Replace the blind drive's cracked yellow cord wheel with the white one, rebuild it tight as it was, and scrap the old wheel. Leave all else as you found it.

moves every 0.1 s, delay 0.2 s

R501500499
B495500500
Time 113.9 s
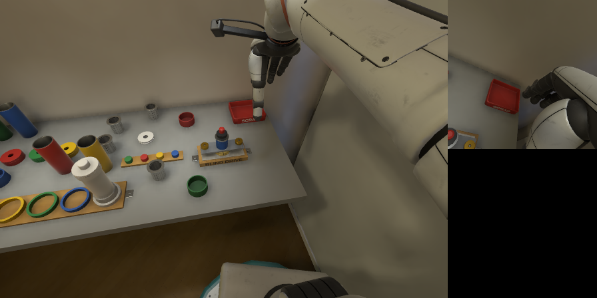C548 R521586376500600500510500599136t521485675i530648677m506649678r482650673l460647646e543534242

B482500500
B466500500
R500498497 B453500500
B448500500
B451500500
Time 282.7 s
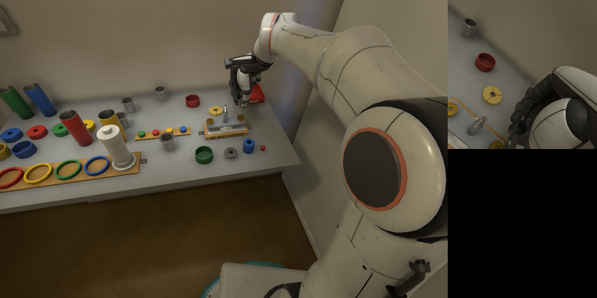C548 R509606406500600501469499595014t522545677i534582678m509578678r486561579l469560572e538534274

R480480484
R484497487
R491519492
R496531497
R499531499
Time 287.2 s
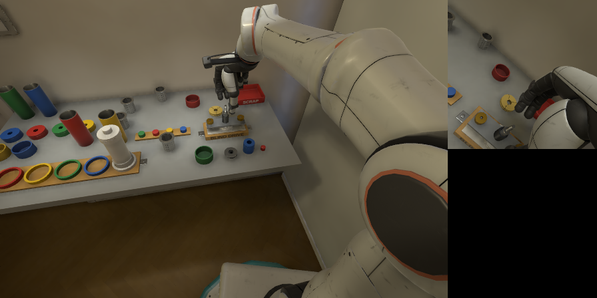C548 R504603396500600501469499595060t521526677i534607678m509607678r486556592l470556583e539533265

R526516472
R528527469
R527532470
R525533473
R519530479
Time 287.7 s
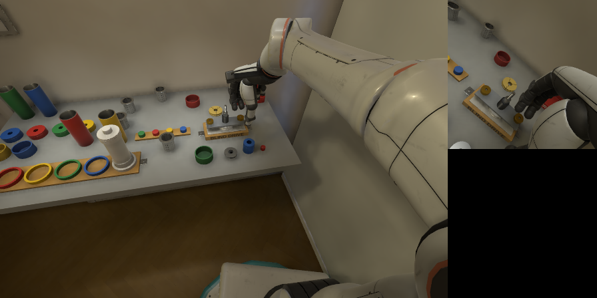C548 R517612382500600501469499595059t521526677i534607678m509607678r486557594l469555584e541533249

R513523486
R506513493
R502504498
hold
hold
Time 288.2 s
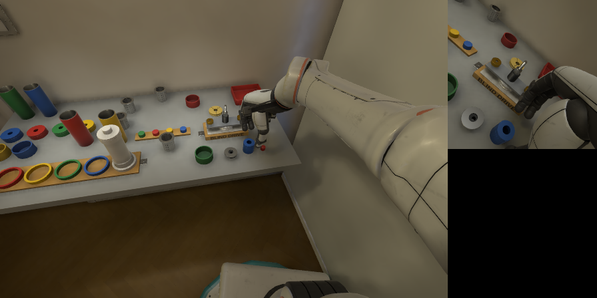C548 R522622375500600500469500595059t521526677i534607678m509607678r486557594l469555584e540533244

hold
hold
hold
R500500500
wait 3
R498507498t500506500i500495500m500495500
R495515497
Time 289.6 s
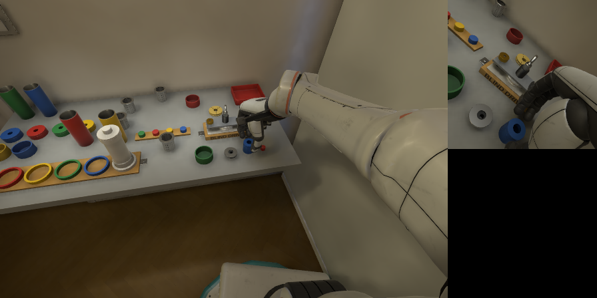C548 R520631374500600500469500595044t521534677i534599678m509599678r486557594l469555584e541533247

Rt500506500i500495500m500495500
Rt500506500i500495500m500495500
Rt500501499i500498500m500494500
Rt500504498i499498499m500498499
Rt500511497i499496499m500497498r500501497l501500498
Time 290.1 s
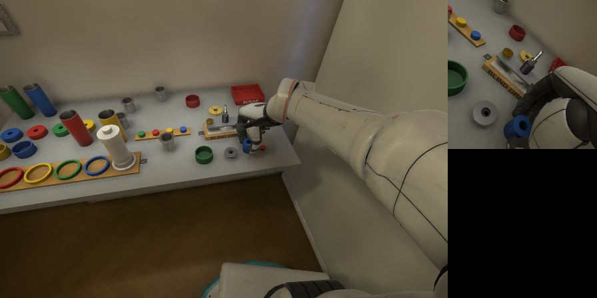C548 R520633374500600500469500595031t522540678i534593678m509592678r486557594l469555584e541533247

Rt501517496i499494498m500496497r500500496l501501496
Rt501515497m500495498r500500496
Ri499493498m499494498r500500496l501501496
Rr500500496l501501497
R500498500i499492498r500500496l501501497
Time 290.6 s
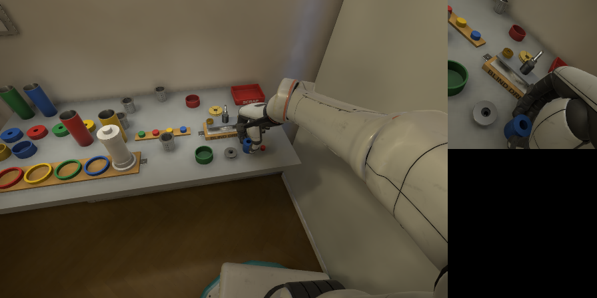C548 R520633374500600500469500595028t521543677i534593678m509592678r486557589l470557580e541533247

R499491502t501514496m500493498r499501496l500501497
R497482505r499501496l500501497
R492471510r500501496l500501497
R487462516t501515496r500501497l500501497
R484456520
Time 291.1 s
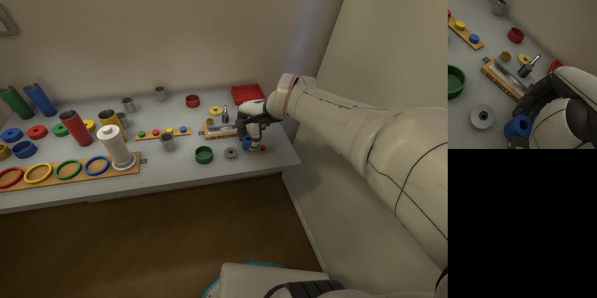C548 R518626377500600500469500595028t521543676i534592678m509592678r486558583l470558575e541533247

R482454522r499502498l500501498
R481453524
R480455524
R480460524m500493497r500502499
R481470523
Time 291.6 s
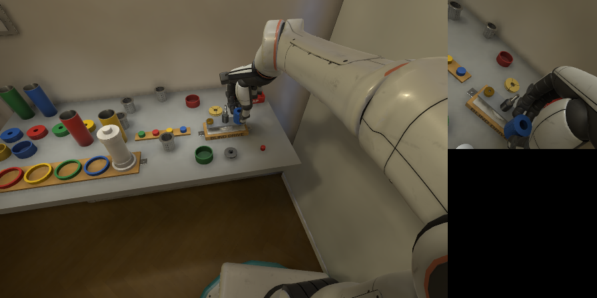C548 R508602389500600500469501595028t521543676i534592678m509592678r486560580l469560572e540532257

R485492519
R489513515
R494532508
R498541502
R500538499501500501500
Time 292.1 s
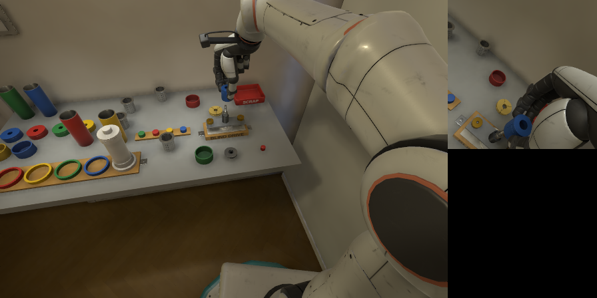C548 R500602399501600499469501595028t521543676i534592678m509591678r486561579l469560572e538533268

R501526499
R502513499
hold
hold
hold
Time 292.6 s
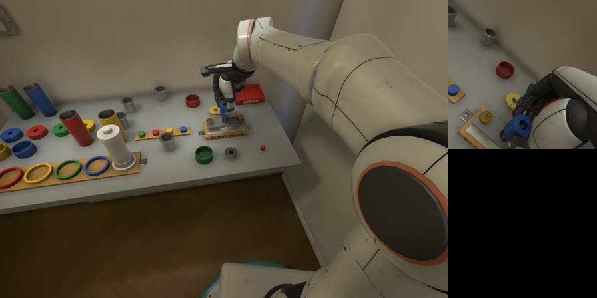C548 R500614399500600500469500595028t521543676i534592678m509591678r486561579l469560572e538533268

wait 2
R500500499
R501501499
R501503499
R501505499
hold
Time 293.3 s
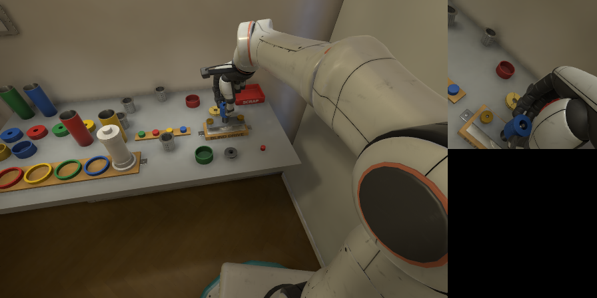C548 R500614399500600500469500595028t521543676i534592678m509591678r486561579l469560572e538533268

hold
hold
hold
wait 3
R501505499
R501512499
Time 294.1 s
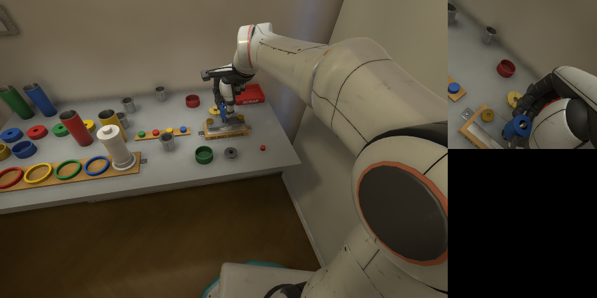C548 R500616399500600500469500595028t521543676i534592678m509591678r486561579l469560572e538533269

R501515499
R501513499
R501506499
R500501499
hold
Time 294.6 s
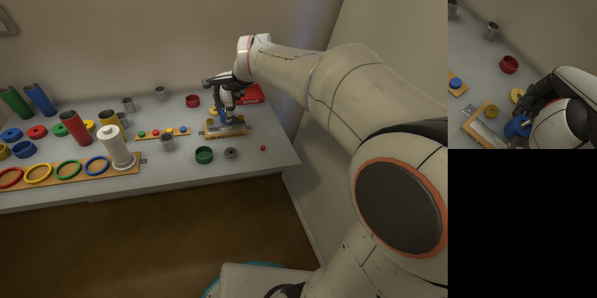C548 R500622398500600500469500595028t521543676i534592678m509591678r486561579l469560572e537533270

hold
Rt501511497i499493498m500495498
Rt500504499i500498499m500498499
R501498499t500499500i500501500m500501500
Rt500499500i500502500
Rt500499500i500502500m500502500
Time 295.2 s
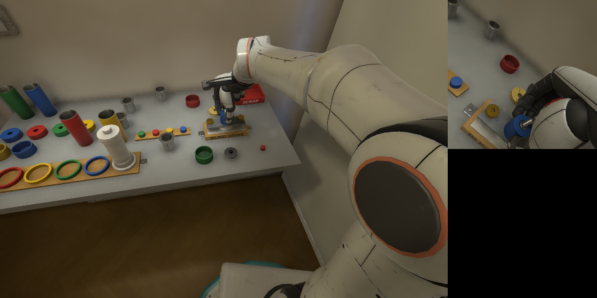C548 R500622398500600500469500595030t521541677i534593678m509592678r486561579l469560572e537533270

Rt500498500i500502500m500502500
Rt500493500i500505500m500506500r500499502l500499502
R501498500t500488500i500510500m500511500
R501490499t500485500i500514500m500514500r500497508l501497507
R501480499i500510500r500498506l502496506
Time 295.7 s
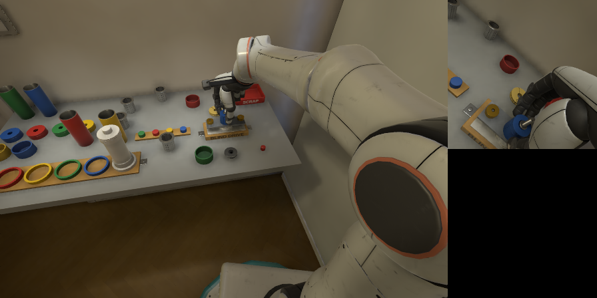C548 R500622398500600500469500595040t521536677i534598678m509597678r486560580l469559573e537533270

R501467496r500496506l501498507
R502460493r500498505l501499505
R504463484l500501504
R507472474r500500503l500500503
R509489463r500501502
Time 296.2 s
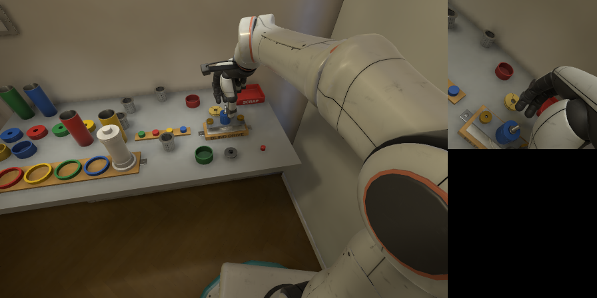C548 R501607396500600500469500595065t521523677i534610678m509610678r486556590l470555582e539533264

R510505458r500501502
R510521457r500501502
R509531461
R507539471
R505543480
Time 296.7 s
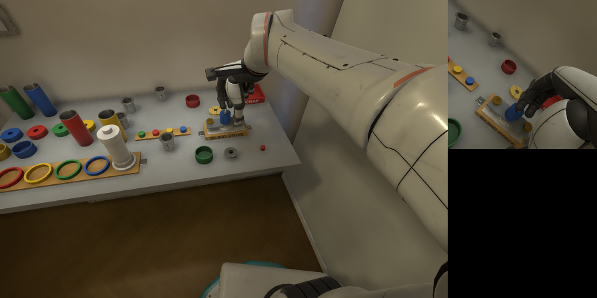C548 R505608377500600501469499595065t521523677i534610678m509610678r486557593l469555585e543534244

R503539489
R501530495
R501516498
R501505499
hold
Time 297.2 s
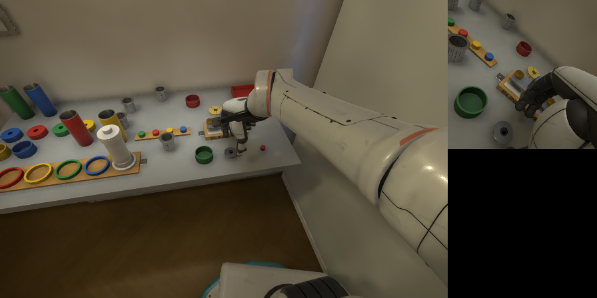C548 R507627369500600500469500595065t521523677i534610678m509610678r486557594l469555585e544534241

hold
hold
R500499500
R500500501
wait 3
R496508498t500505500i499495500m500495500
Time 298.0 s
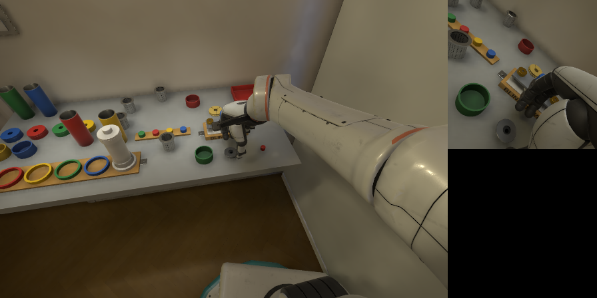C548 R507628369500600500469500595065t521523677i534610678m509610678r486557594l469555585e544534242

R492516497
R494519497t500505500i500495500m500495500
R498513499t500504500i500495500m500495500
R500507499t500504500m500495500
Rt500504500i500495500m500495500
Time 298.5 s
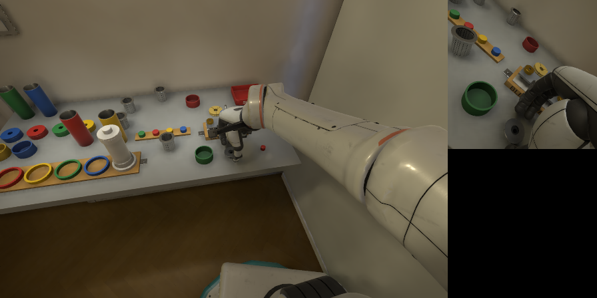C548 R504634368500600500469500595053t521529677i534604678m509603678r486557594l469555585e544534244

R501499500t500504500i500496500m500495500
Rt500504500i500495500m500495500
Rt500505500i500495500m500495500
Rt500505500i500495500m500495500
Rt500505500i500495500m500495500
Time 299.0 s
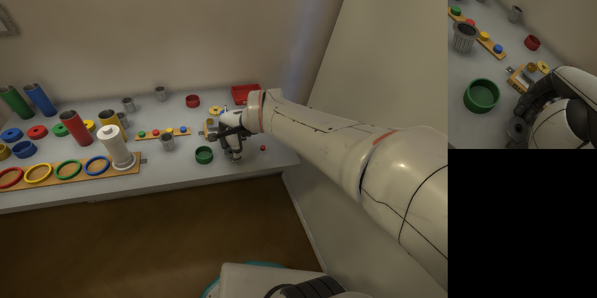C548 R505635368500600500469500595041t521534677i534597678m509596678r486557594l469555585e543533244

Rt500501500i500499500m500499500
Rt500505498i500499499m500499499r500500499l501500499
Rt501509498i499498499m500498499r500500496l501501496
Rt501511497i499496499m500496498
Ri499495499r500500496l501501496
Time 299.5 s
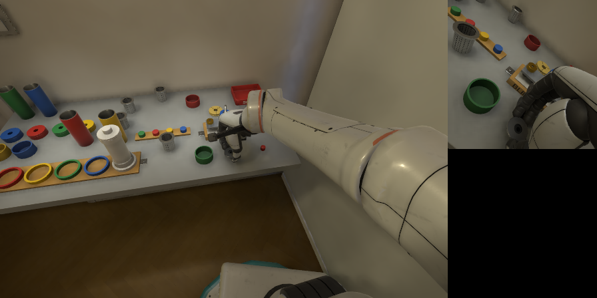C548 R505635368500600500469500595035t522537676i534594678m509594678r486557592l470556583e543533244

Rt500509498m500495498r500500496l501501497
Rr500500496l501501497
R500498500r500501496l500501497
R500491500r499501496l500500497
R501482500r499501496l500501497
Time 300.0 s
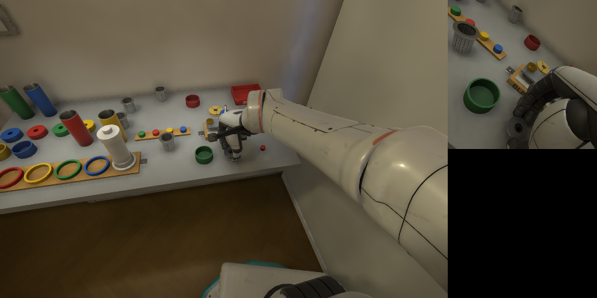C548 R504634368500600500469500595034t521538676i533594678m509593678r486558585l470558577e543533244

R501469503
R500459507r500501497l500501497
R498454515
R498453522r500502498l500501498
R497456528
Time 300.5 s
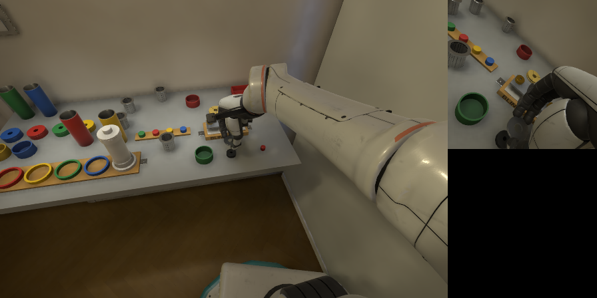C548 R504617372500600500469499595034t521538676i533594678m509593678r486558581l469559573e544534243

R496460533
R496467538r499502499
R495474541
R496493536
R497512527
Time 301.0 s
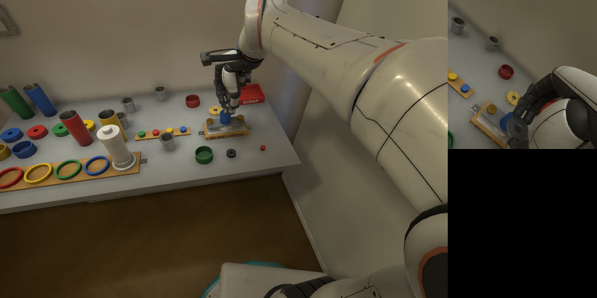C548 R501597393500600499469501595034t521538676i533594678m509593678r485561579l469560572e540533260

R499529516
R500538507
R500536501
R500527499
R500512498
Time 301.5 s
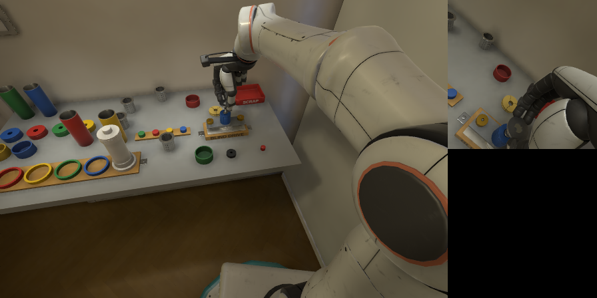C548 R500613399500600499469501595034t521538676i533594678m509593678r485561579l469560572e538533269

hold
hold
hold
hold
hold
R501499499
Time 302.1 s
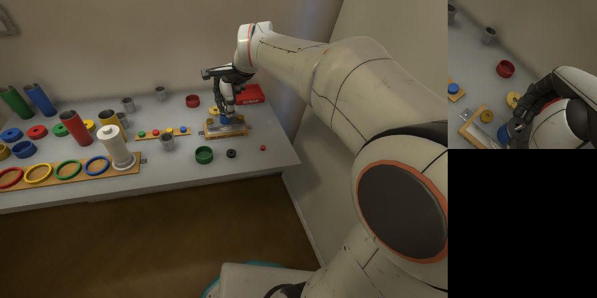C548 R500615399500600500469500595034t521538676i533594678m509593678r485561579l469560572e538533269

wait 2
R501500499
R501501499
R501502499
R501503500
R501503500
R500503499
hold
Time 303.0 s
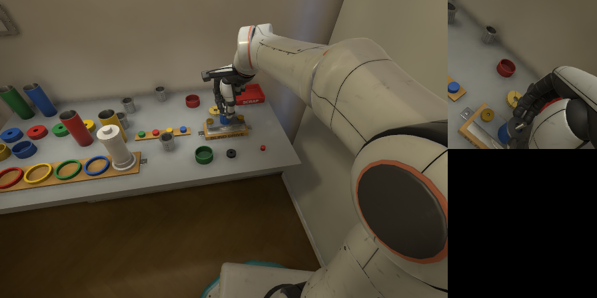C548 R501617399500600500469500595034t521538676i533594678m509593678r485561579l469560572e538533269

hold
hold
R501499499t500506499i500496499m500496499
Rt500502500i500499500m500499500
Rt500499500i500501500m500501500
Rt500499500i500502500m500501500
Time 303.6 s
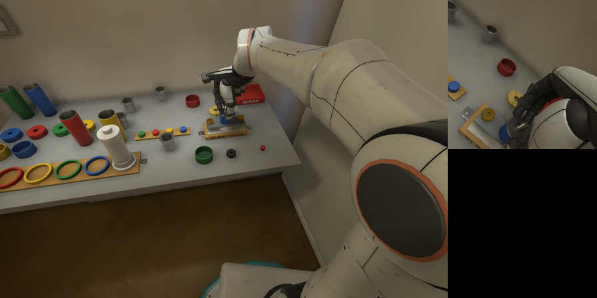C548 R500617399500600500469500595035t521538676i534594678m509593678r485561579l469560572e538533269

Rt500499500i500502500m500502500
R501497500t500498500i500503500m500503500
R501490499t500494500i500506500m500507500r500499502l500499502
R501481497t500492500i500507500m500509500
R502472491t500495500r500497508l500498505
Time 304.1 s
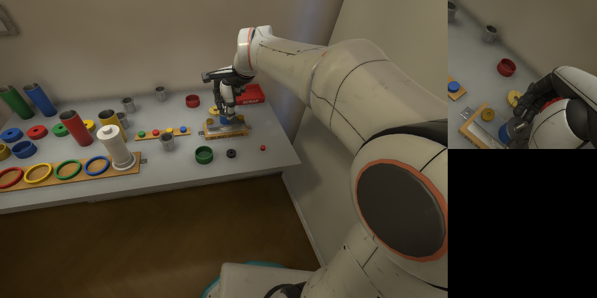C548 R501616399500600500469500595043t521534676i534599678m509598678r485561580l469560572e538533269

R504469482i500503500r500498506l501497508
R508474469r501496506l501499505
R510484460r501498505l500501504
R510497456l501500502
R509509459r500500503l501500502
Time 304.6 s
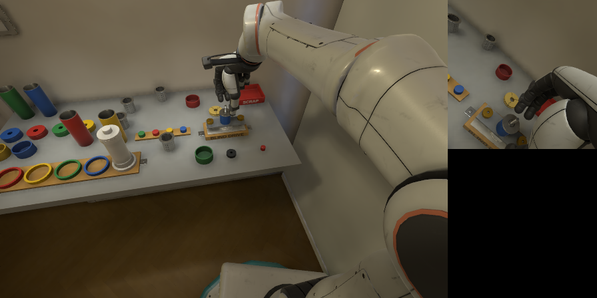C548 R503603387500600501469499595055t521529676i534605678m509605678r486556589l469557580e541532255

R508523466r499501503l501498503
R506533474l500499502
R504542482
R503543489l501500501
R502537495
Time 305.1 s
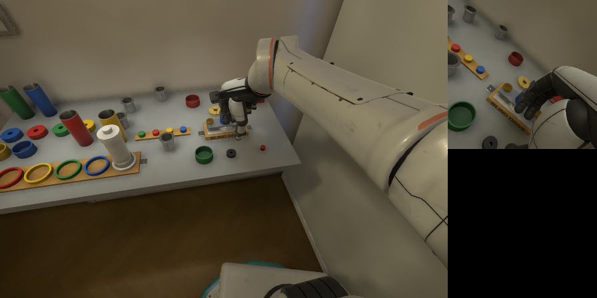C548 R507616370500600501469499595055t521529676i534605678m509605678r486557593l469556584e544534240

R501529498
R501514499
R501504499
hold
hold
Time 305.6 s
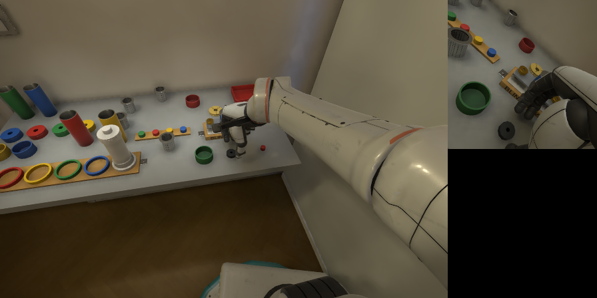C548 R507629369500600500469500595055t521529676i534605678m509605678r486557594l470556585e543534242

R496508499t500502500i500497500m500497500
R493516498t500505500i500495500m500495500
R495519498i500495500m500495500
R499514498t500504500i500495500m500495500
R500508499t500503500i500495500m500495500
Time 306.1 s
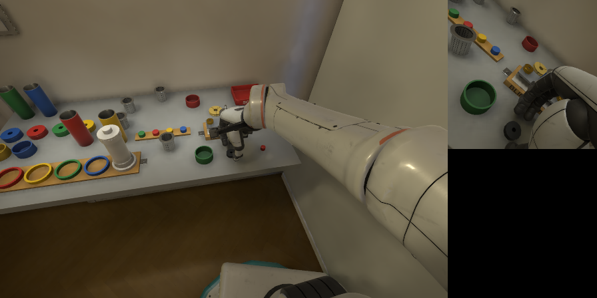C548 R505634368500600500469500595046t521533676i534600678m509600678r486557594l470556585e543534244

Rt500503500i500495500m500495500
Rt500504500i500495500m500495500
Rt500504500i500495500m500495500
Rt500504500i500495500m500495500
Rt500504500i500495500m500495500
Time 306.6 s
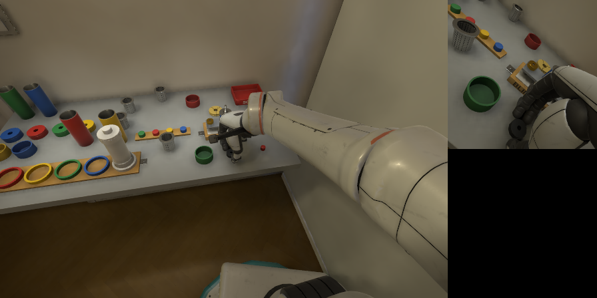C548 R505636368500600500469500595033t521538677i534592678m509592678r486557594l470556585e543533245

Rt500504500i500495500m500495500
Rt500499500i500495500m500499500
Rt500502500i500499500m500499500
Rt500508498i499498499m500497498r500501498l500500498
Rt501514497i499496499m500494498r500500496l500500496
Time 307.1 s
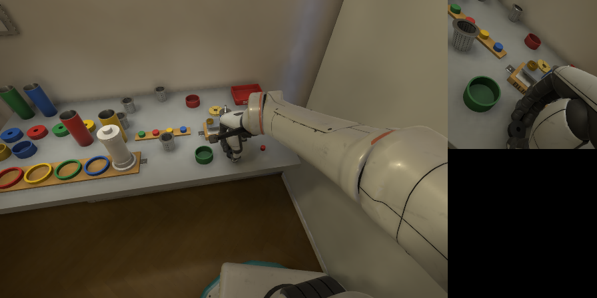C548 R505636368500600500469500595027t521539677i534587678m509588678r486557594l470556585e543533245

Rt501512497i499496498m500495498r500500496l501500496
Ri499494498m500494498r500500496l501501496
Rt501511497r500500496l501501496
R500500500m499493498r500501496
Rt501512497r500501496l500501497
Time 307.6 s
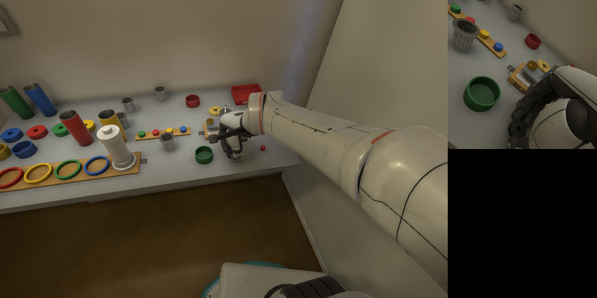C548 R505636368500600500469500595025t522541676i534587678m509588678r486557587l470557578e543533245

Rr500501496l500501497
R501500500t501513497r500501496l500501497
Rr500501497l500501497
Rm500493497r499502497
R500496500t501514497i499494498l500501498
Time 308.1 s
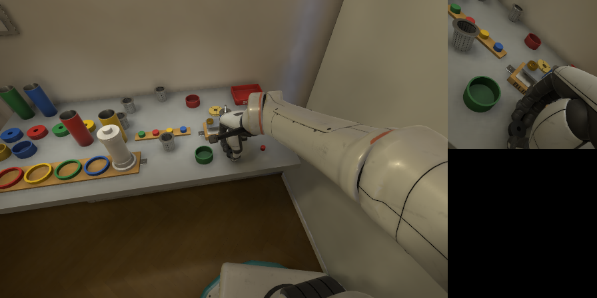C548 R505636368500600500469500595024t522541676i534586678m508587678r486558582l469559574e543533245

R500490500r499502499
R500479501500499500500r500502499
R500468503500497500500t501515496
R500460509500495500500t501516496i499493498m500492497
R498458516500493500500
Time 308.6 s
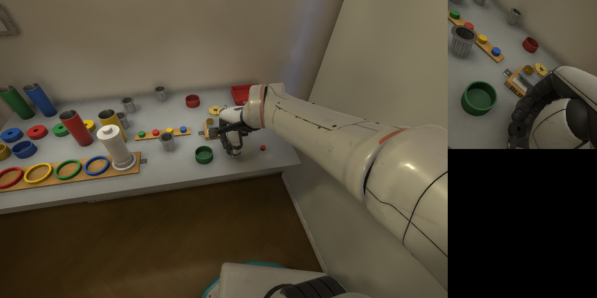C548 R505628369500600500467500594024t522541677i534586678m509587678r486561579l469560572e544534243

R497458524500492500500
R496463530500492500500
R495468536500492501500
R494473540500492501500
R494480539500493500500
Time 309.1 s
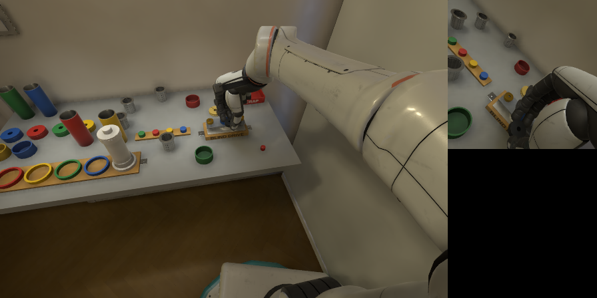C548 R502606385500600500452500588024t521541677i534586678m509587678r486561579l469560572e541533254

R495490535500495500500
R497500526501497501500
R499510514
R500510504
R500505500501500500500
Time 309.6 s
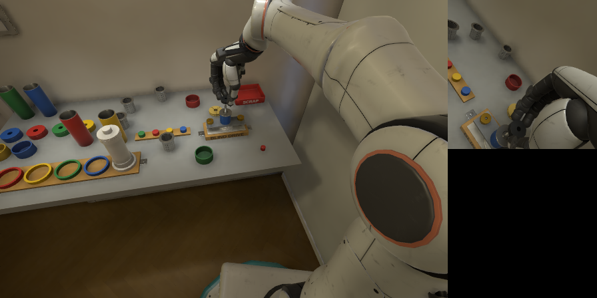C548 R500604399500600499446501584024t521541677i534586678m509587678r486561579l469560572e538534271

hold
hold
hold
hold
R501499498
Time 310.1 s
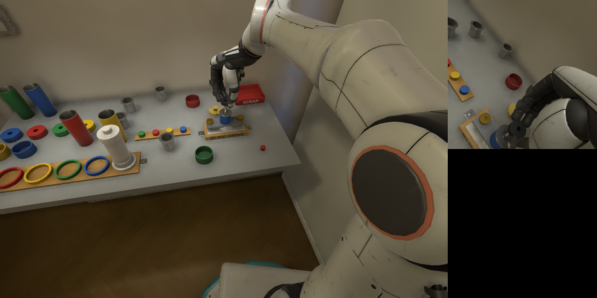C548 R500606399500600500446500584024t521541677i534586678m509587678r486561579l469560572e538534272

hold
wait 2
R501500500
R500502500
R500504500
R501504499
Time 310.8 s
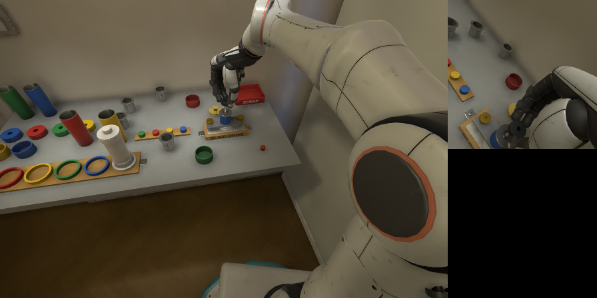C548 R500606399500600500446500584024t521541677i534586678m509587678r486561579l469560572e538534272

R501502499
hold
hold
R501505499
R501511499
